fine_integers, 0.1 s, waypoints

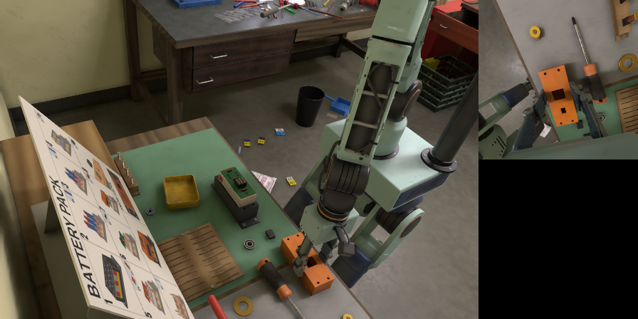R 321 164 43, 1 1 -100, 100 -8 1, 53. Base. Camera 790 469 795, -44 -60 -67, -85 51 11
32080,16427,4271,-23063,-21323,-132,5312,0,0,0

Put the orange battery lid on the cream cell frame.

32156,16186,6474,-23057,-21331,-131,4420,-7,5,0
